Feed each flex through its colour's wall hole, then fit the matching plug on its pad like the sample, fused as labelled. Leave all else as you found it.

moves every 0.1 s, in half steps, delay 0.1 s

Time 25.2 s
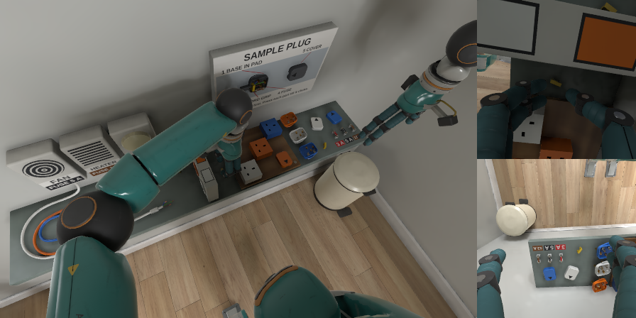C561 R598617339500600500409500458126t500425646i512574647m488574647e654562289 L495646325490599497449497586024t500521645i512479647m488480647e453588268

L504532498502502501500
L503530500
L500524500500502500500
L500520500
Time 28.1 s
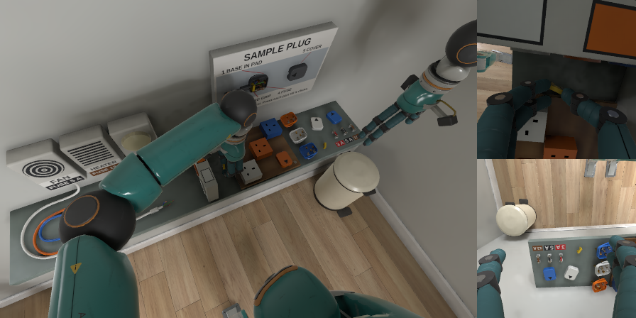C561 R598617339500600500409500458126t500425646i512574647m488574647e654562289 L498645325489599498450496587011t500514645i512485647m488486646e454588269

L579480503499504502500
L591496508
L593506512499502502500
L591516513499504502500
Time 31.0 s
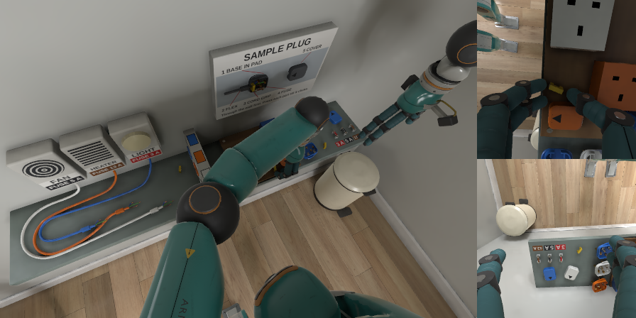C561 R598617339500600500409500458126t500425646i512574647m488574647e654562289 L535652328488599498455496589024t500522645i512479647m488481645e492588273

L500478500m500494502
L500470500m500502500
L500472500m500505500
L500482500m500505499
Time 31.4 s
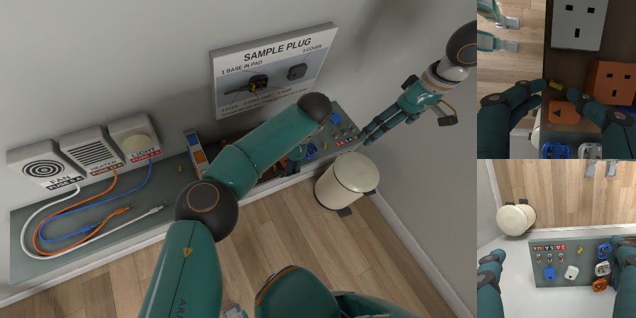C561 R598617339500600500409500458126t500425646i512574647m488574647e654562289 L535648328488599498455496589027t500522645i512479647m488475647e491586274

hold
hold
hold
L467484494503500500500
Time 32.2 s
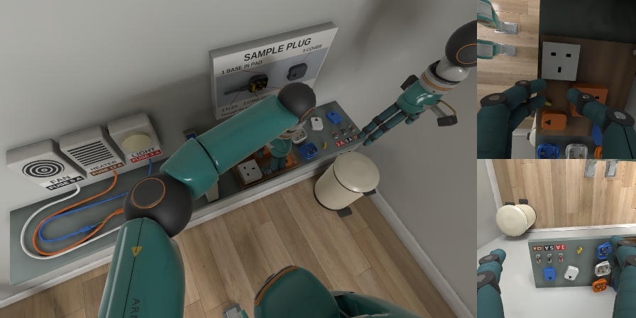C561 R598617339500600500409500458126t500425646i512574647m488574647e654562289 L521639326488599501455494589025t500522645i512479647m488479646e475584274

L408456481501502498500
L408458481501502498500
L405462481503500500500
L404466480503500500500
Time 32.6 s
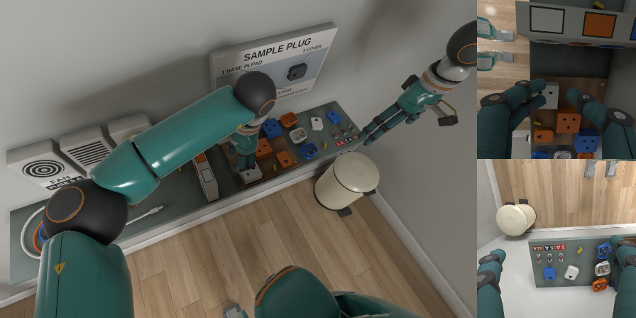C561 R598617339500600500409500458126t500425646i512574647m488574647e654562289 L501629322489599503456492590025t500522645i512479647m488479646e454580270

L404472480503502500500
L402484482503502500500
L404500486503502500500
L419522492503502500500
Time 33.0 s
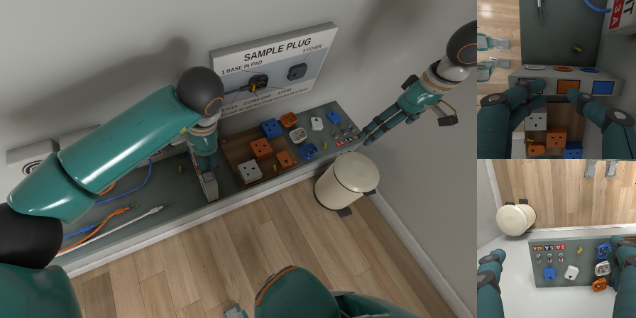C561 R598617339500600500409500458126t500425646i512574647m488574647e654562289 L477625318490599507457490590025t500522645i512479647m488479646e433578258

L438542502503502500500
L457566512504502498500
L471580521
L483578525503502500500
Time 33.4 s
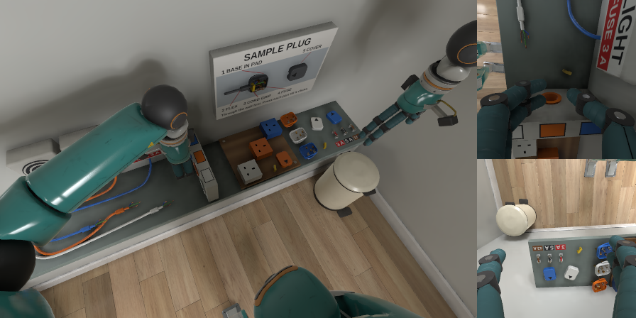C561 R598617339500600500409500458126t500425646i512574647m488574647e654562289 L467636319491599509458488590025t500522645i512479647m488479646e428582253

L491558524
L497534513503500500500
hold
L500500500
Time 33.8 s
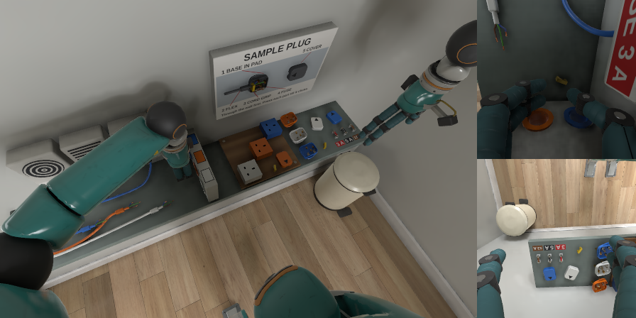C561 R598617339500600500409500458126t500425646i512574647m488574647e654562289 L466646323492599510459487590025t500522645i512479647m488479646e429589253

hold
L499504502
L498518506
L497532510500502500500
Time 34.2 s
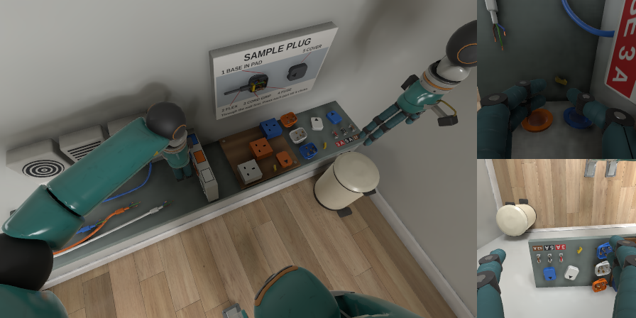C561 R598617339500600500409500458126t500425646i512574647m488574647e654562289 L465647323492599511459487590025t500522645i512479647m488479646e429589253

L497534510
L498526509
L498520506
L498514506
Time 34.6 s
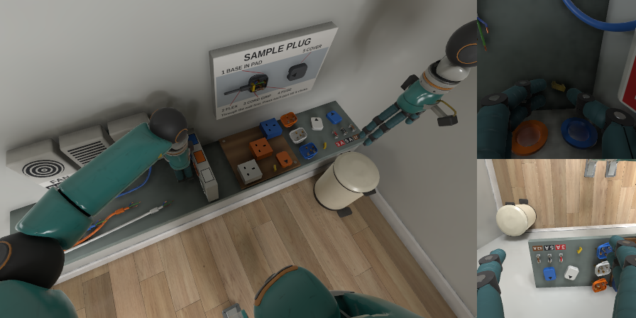C561 R598617339500600500409500458126t500425646i512574647m488574647e654562289 L465653325492599510460487591025t500522645i512479647m488479646e431592254

L498508503
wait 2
Lt500496500i500504500m500503500
L500502500t500495500i500505500m500504500
Lt500495500i500505500
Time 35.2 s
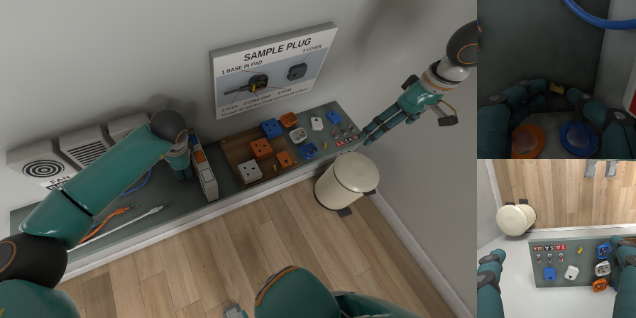C561 R598617339500600500409500458126t500425646i512574647m488574647e654562289 L464654326492599511460487591024t500521645i512480647m488479646e431593254

L500502500t500496500i500504500m500504501
Lm500504501
Lt500497499i500502499m500501500
Lt500496498i500504498m500501499
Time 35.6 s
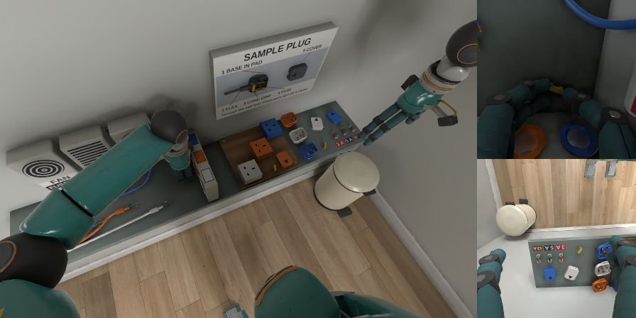C561 R598617339500600500409500458126t500425646i512574647m488574647e654562289 L464654326492599511460487591015t500516646i512484647m488484647e431593254

hold
Lt500496499i500505499m500501500
L501494498
L502488497m500501500
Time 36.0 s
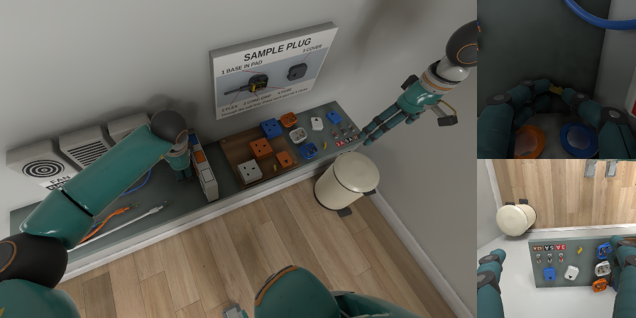C561 R598617339500600500409500458126t500425646i512574647m488574647e654562289 L464655326492599511459487590012t500515645i512485646m488485646e431593254

L502480494
L505476491
L506472489
L507472488
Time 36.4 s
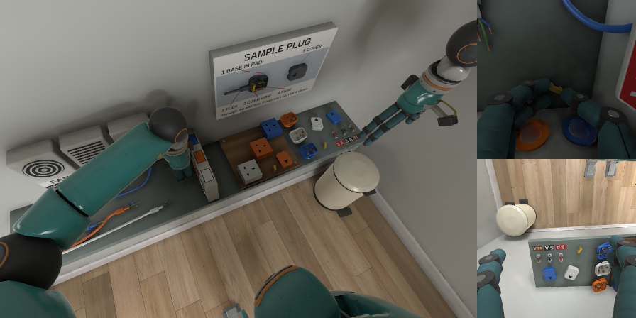C561 R598617339500600500409500458126t500425646i512574647m488574647e654562289 L465651325492599511459487590012t500514645i512485647m488486646e430591254

L505482491
hold
hold
hold
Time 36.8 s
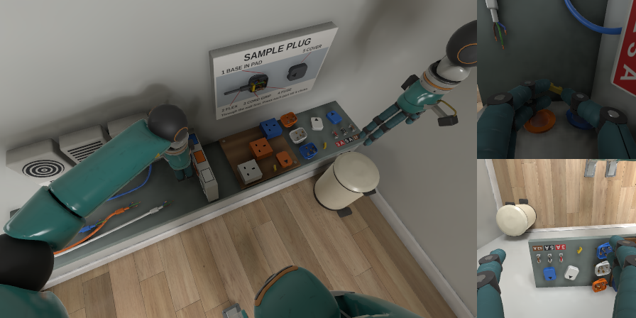C561 R598617339500600500409500458126t500425646i512574647m488574647e654562289 L466647323492599511459487590012t500514645i512485647m488486646e429589253

L501462486500494500500
L507426472500486500500
L518408471500482500500
L530416478498480499500
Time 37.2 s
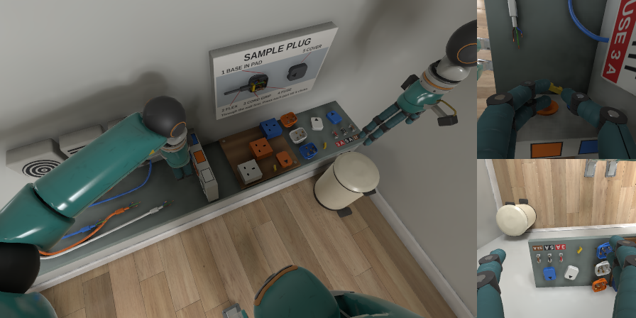C561 R598617339500600500409500458126t500425646i512574647m488574647e654562289 L467637319491599511454486588012t500514645i512485647m488486646e427585252

L552434492498480499500
L570460502497480500500
L589486509497480500500
L599508517500480500500
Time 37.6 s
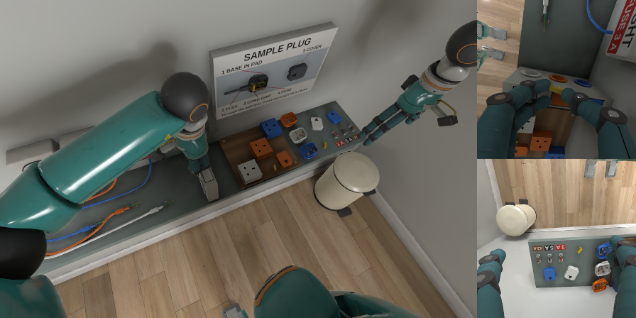C561 R598617339501600500409500458126t500425646i512574647m488574647e654562289 L482625318490599508439488579012t500514645i512485647m488486646e435579260

L602526519500480500500
L598538518500482500500
L593548517500484500500
L586552517501484498500
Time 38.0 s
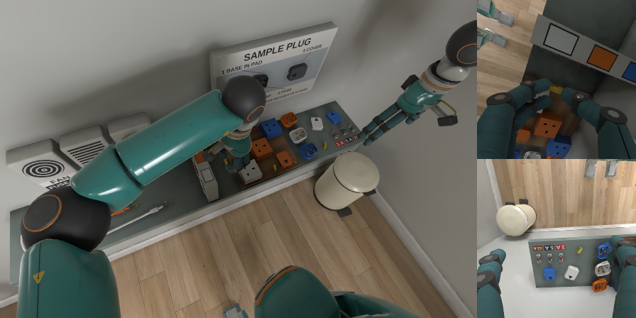C561 R598617339501600500409500458126t500425646i512574647m488574647e654562289 L503632321488599506429487570012t500514645i512485647m488486646e453582269

L573546514501486498500
L555536511501490498500
L529520505500494500500
hold
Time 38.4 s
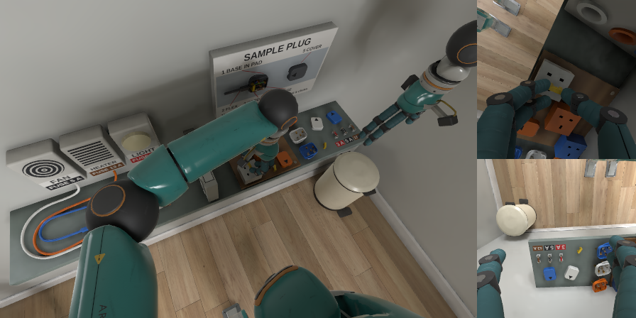C561 R598617339500600500409500458126t500425646i512574647m488574647e654562289 L515640324488599506424487564012t500514645i512485647m488486646e463586272

hold
hold
L500514500
L502528501501500498500
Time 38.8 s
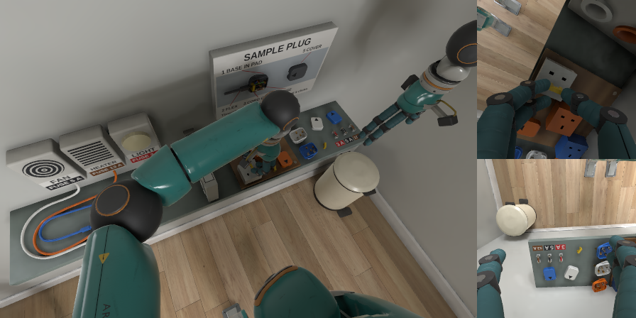C561 R598617339500600500409500458126t500425646i512574647m488574647e654562289 L515640324488599505424487563012t500514645i512485647m488486646e464586272

L503528500
L500518500i500506498m500501500
L500510500
Lt500498500i500505499
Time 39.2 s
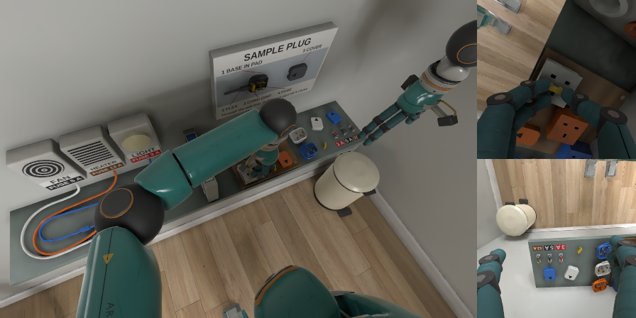C561 R598617339500600500409500458126t500425646i512574647m488574647e654562289 L515645324489599506424488563011t500514645i512485647m488486646e464589272

Lt500499500i500501500m500499500
Lt500501500i500499500
Lt500502499i500497500m500497500
Lt500503500i500496500m500496500
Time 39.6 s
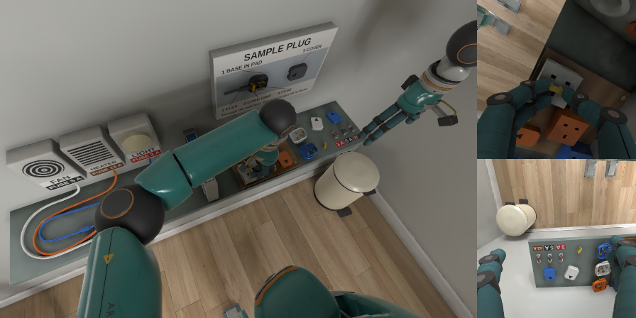C561 R598617339500600500409500458126t500425646i512574647m488574647e654562289 L515646324489599506424488563013t500516646i512484647m488486646e464589272

Lt500504500i500495500m500495500
Li500495500m500497500
Li500495500
hold
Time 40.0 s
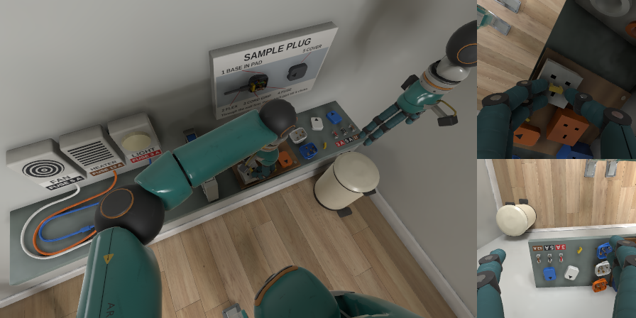C561 R598617339500600500409500458126t500425646i512574647m488574647e654562289 L515646324489599506424488563021t500519645i512480647m488482646e464589272

Li500497500
L500496500
L500476500
L500458500t500501499i500500501m500499500
L500468500t500502500i500501500
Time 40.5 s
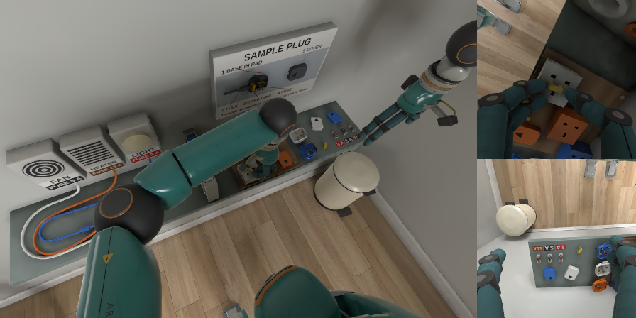C561 R598617339500600500409500458126t500425646i512574647m488574647e654562289 L515644324489599506424488563023t500520645i512477647m488482646e464588272

Li500502500m500498501
L500500500
hold
Lm500499500
Lt500508503i500493502m500492502
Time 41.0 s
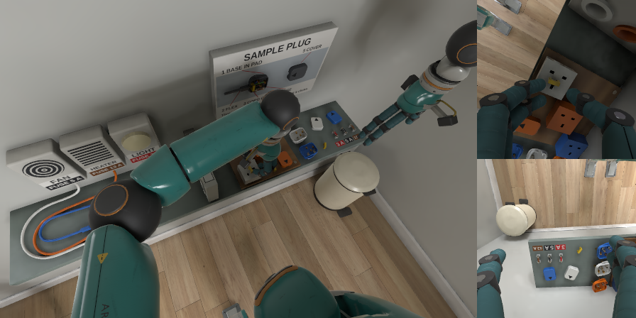C561 R598617339500600500409500458126t500425646i512574647m488574647e654562289 L515639324489599506424488563025t500521645i512479647m488480647e464586272

Lt500525506i500476505m500475505
Lt500538504i500462503m500462503
Lt500542498i500455498m500455498
Lt500531495i500467495m500467495
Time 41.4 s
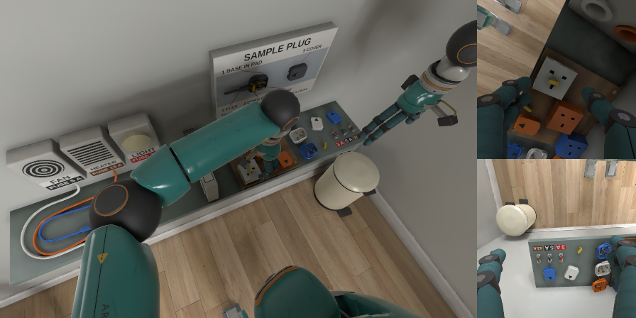C561 R598617339500600500409500458126t500425646i512574647m488574647e654562289 L515639324489599506424488563080t500549651i512452652m488452651e464586272

Lt500519495
hold
hold
hold
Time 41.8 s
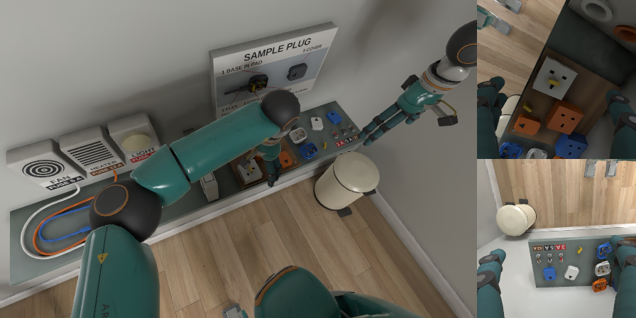C561 R598617339500600500409500458126t500425646i512574647m488574647e654562289 L515640324489599506424488563126t500574646i512427647m488427647e464586272

R470520502505498497500t500504500i500496500m500496500 L471480488498506499500t500496500i500504500m500504500
R442540505511498493500t500512500i500488500m500488500 L441460474498512499500t500488500i500512500m500512500e434492481
R422552505515498491500 L420452465498514499500t500488500m500512500
R419552505516498492500t500510499i500489499m500489499 L416454462498514499500t500490499i500511499m500511499e415470466
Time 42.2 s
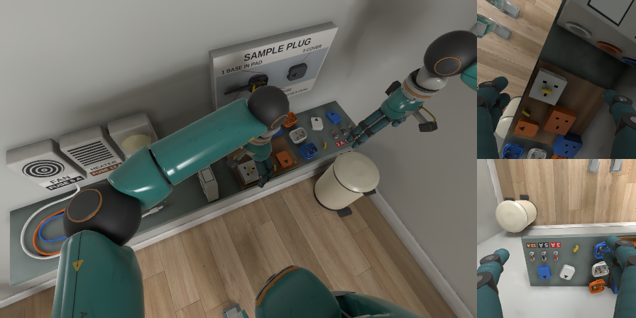C561 R588624340505600506410507457112t500435646i512564647m488564647e649567296 L505633319490599506428489569111t500565646i512437647m488437647e452584269

R419556505518498494500t500507499i500490499m500490499 L413458459497516498500t500493500i500511500m500511500e411458458
R419556505518498494500t500506500i500489500m500489500 L411470458497516498500t500495500i500511500m500512500e414468450
R418558504516498492500t500506500i500488500m500488500 L405486459496516499500t500495500i500512500m500512500
R421552507516498492500t500506500i500487500m500487500 L404496460496516499500t500494500i500511499m500512498
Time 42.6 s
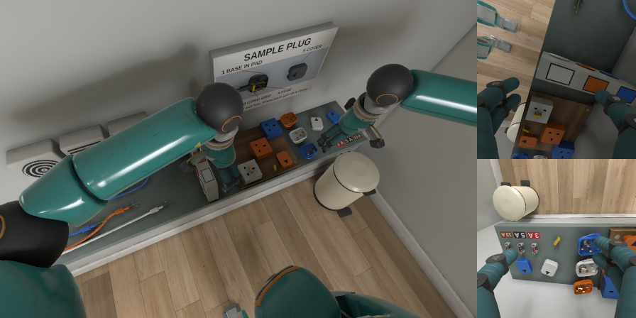C561 R573635341509598517411516457094t500442645i512553646m488553646e640575304 L488626311492600506435490576093t500558646i512447647m488448647e437578261

R432546505515500494500t500507500i500488500m500488500 L403506462496516499500t500493500i500512494m500512493
R448536502511500496500t500508500i500488500m500488500e449524523 L403512465498516499500t500492500i500512489m500513488
R472520501t500509500i500495500m500495500 L405518466498516499500t500491499i500513485m500512486
Rt500509500i500495500m500495500 L404522463498516499500t500491495i500511489m500511490
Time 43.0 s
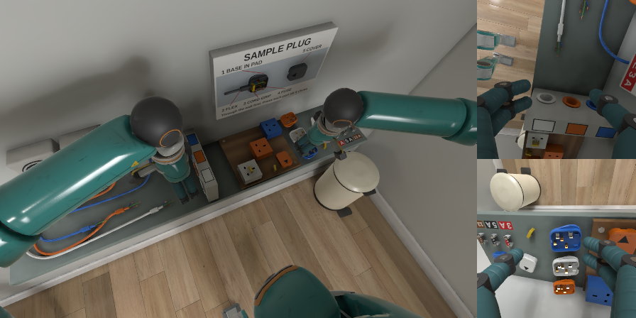C561 R560644342513596526412524459072t500450646i512539647m488539647e626583311 L467628303494600505445492583069t500550646i512463639m488464638e422578247

Rt500509500 L406524461497516500500t500491492i500510494m500510495
Rt500509500 L407524460497516500500t500490488i500510498m500509498
Rt500510499i500490499m500490499 L407526460497516498500t500488487i500513499m500512499
R500500500t500502500i500499500m500499500 L406526461497516498500t500489491i500507500m500505500
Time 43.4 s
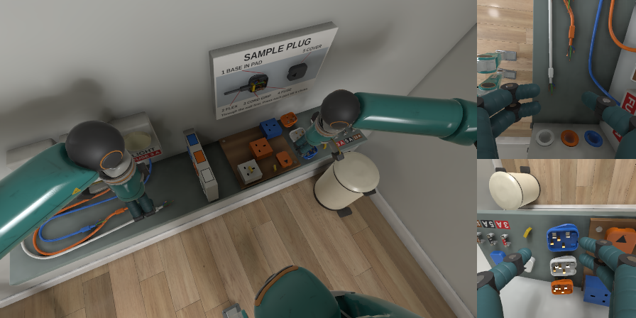C561 R560644342513596526412523459059t500461646i512536647m488536647e625583311 L447633295495600504456494589044t500537636i512475631m488476631e411579231

Rt500511498i500492499m500492499 L405526466497516500500t500492496i500505500m500505500
Rt500499500i500504500m500504500 L405526466497516500500t500494499i500503500m500504500e480504438
L405528466498516499500t500495500
Rt500495501 L403528465498516499500t500492500m500502500
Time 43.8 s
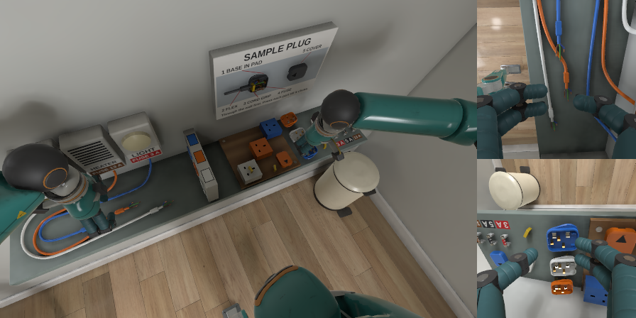C561 R560644342513596526412523459051t500465645i512533646m488533646e625583311 L424640286498600502468497595026t500526630i512483631m488483630e404579213

L403526465498516499500
L405526466498516499500t500494500
L406526467497516500500t500496500
L408526465497516500500t500499499i500502499m500502499
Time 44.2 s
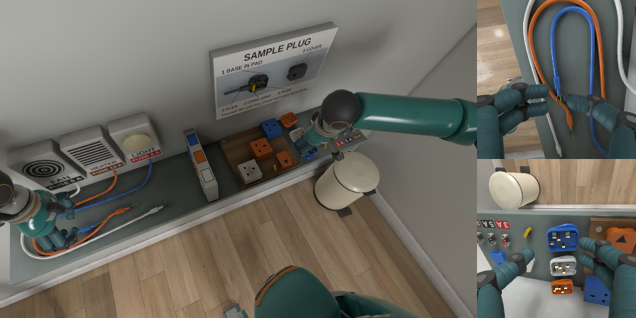C561 R560644342513596526412523459055t500463645i512535646m488535646e625583311 L405645280499600501478499598019t500520630i512484630m488484630e402578205

L421522468498514499500t500498500i500501500m500501500
L439516475500510500500t500499499i500501500m500501500
L467510487t500499500i500499500m500499500
L488504496499502502500
